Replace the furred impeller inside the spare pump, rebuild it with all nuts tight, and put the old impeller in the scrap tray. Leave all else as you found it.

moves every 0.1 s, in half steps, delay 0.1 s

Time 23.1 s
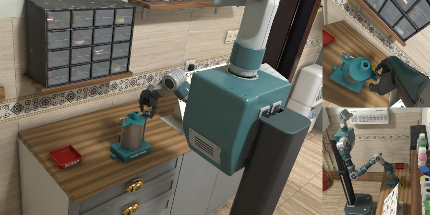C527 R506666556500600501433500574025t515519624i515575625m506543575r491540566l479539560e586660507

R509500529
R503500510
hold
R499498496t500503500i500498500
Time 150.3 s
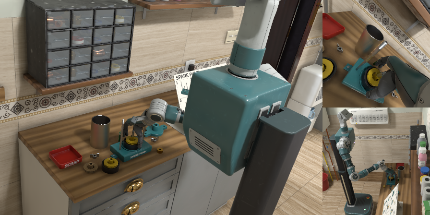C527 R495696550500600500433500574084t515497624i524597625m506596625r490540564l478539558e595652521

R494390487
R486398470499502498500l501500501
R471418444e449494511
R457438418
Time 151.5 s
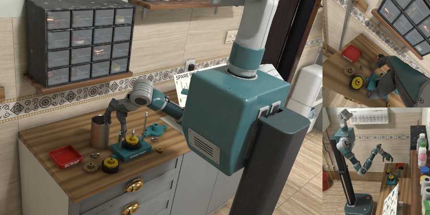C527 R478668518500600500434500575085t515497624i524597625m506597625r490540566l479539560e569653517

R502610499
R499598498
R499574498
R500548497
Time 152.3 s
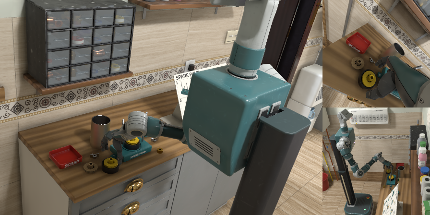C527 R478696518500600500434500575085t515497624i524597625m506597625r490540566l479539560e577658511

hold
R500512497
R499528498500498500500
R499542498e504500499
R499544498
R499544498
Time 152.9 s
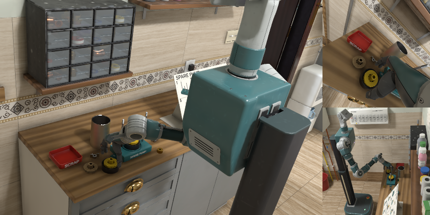C527 R478701518500600500433501574085t515497624i524597625m506597625r490540566l479539560e577658511

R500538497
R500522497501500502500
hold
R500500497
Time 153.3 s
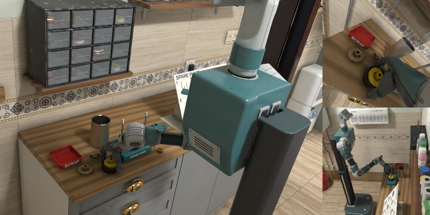C527 R477708518500600500433500574085t515497624i524597625m506597625r490540566l479539560e578659509

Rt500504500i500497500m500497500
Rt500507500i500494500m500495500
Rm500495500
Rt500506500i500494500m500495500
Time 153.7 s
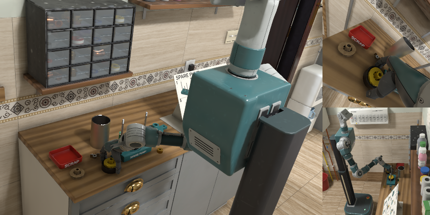C527 R477708518500600500433500574078t515501624i523593625m506594625r490540566l479539560e578659509

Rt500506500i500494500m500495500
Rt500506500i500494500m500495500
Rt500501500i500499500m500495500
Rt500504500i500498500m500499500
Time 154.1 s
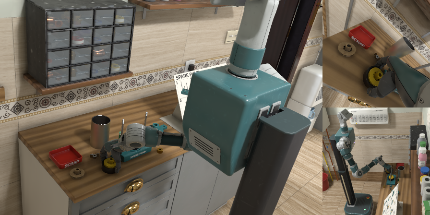C527 R477708518500600500433500574067t515506624i524588625m506588625r490540566l479539560e578659509

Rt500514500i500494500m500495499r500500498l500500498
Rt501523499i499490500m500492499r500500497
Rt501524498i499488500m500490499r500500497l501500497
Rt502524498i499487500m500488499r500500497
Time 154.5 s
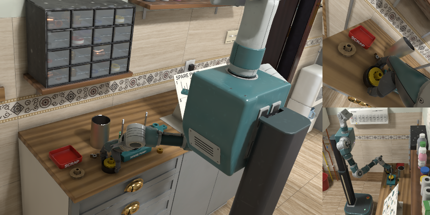C527 R477708518500600500433500574065t515508624i524588625m506588625r490540564l479539558e578659509

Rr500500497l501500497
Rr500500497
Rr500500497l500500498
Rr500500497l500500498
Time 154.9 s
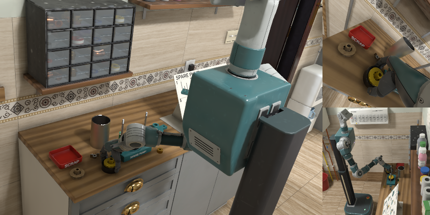C527 R477708518500600500433500574065t515507624i524587625m506587625r490540561l479539555e578659509

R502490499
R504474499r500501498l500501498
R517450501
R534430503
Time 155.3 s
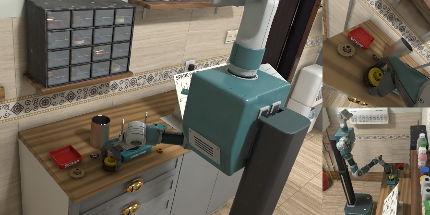C527 R478705518500600500433500574065t515507624i524587625m506587625r491540558l479540552e578659510

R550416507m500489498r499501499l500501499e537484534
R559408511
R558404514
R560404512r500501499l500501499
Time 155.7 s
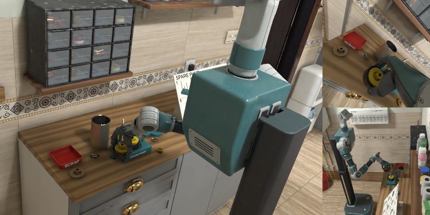C527 R488688520499600500433499574065t515507624i524587625m506587625r490541557l478541551e585656515

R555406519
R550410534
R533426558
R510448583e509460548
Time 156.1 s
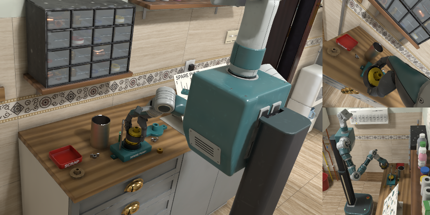C527 R499670526499600500433499574065t515507624i524587625m506587625r490542556l478542550e592652521

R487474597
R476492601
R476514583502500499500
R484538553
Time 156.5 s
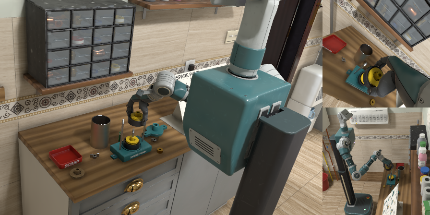C527 R497666545500600500433500574065t515507624i524587625m506587625r490542556l478542550e592645529

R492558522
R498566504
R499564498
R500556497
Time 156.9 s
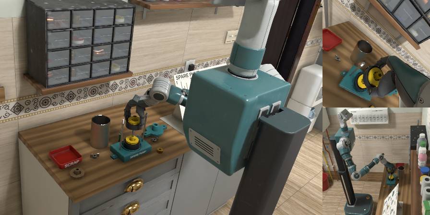C527 R495677550500600500433500574065t515507624i524587625m506587625r490542556l478542550e593646528

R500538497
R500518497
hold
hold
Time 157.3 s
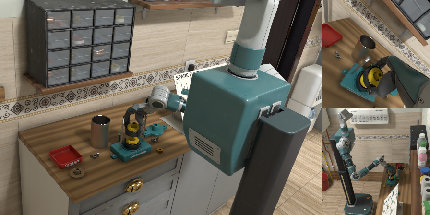C527 R495684551500600500433500574065t515507624i524587625m506587625r490542556l478542550e594648526

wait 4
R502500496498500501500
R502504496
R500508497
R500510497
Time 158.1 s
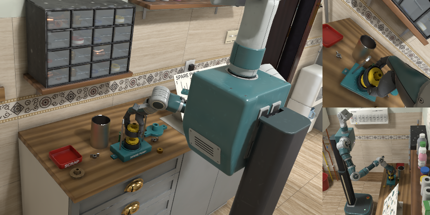C527 R495685550499600500433500574065t515507624i524587625m506587625r490542556l478542550e595648525

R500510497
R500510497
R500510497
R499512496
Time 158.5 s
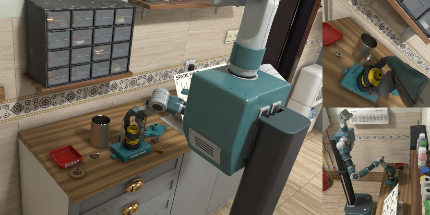C527 R495687550500600500433500574065t515507624i524587625m506587625r490542556l478542550e595649525

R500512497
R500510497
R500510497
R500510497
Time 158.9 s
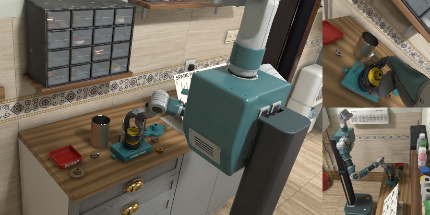C527 R495689550500600500433500574065t515507624i524587625m506587625r490542556l478542550e595649524

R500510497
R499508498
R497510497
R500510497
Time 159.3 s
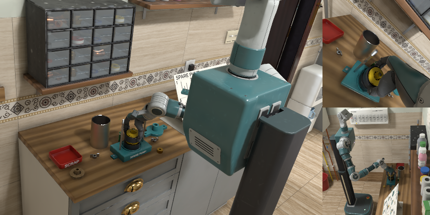C527 R495691550500600500433500574065t515507624i524587625m506587625r490542556l478542550e595650523

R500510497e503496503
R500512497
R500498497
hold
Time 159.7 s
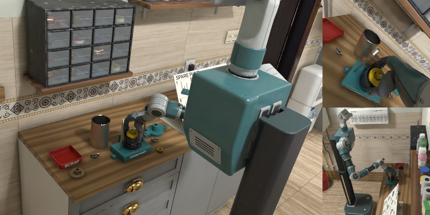C527 R495693550499600500433499574065t515507624i524586625m506587625r490542556l478542550e595650524

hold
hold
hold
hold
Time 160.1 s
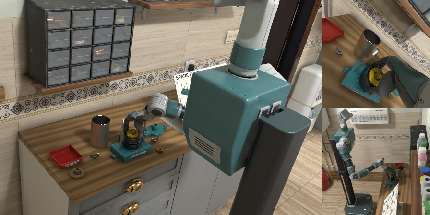C527 R495692550500600500433500574065t515507624i524587625m506587625r490542556l478542550e595650524

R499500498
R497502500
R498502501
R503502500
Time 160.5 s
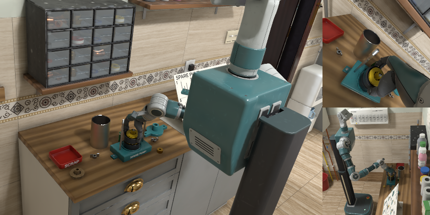C527 R495693551500600500433500574065t515507624i524587625m506587625r490542556l478542550e595650524

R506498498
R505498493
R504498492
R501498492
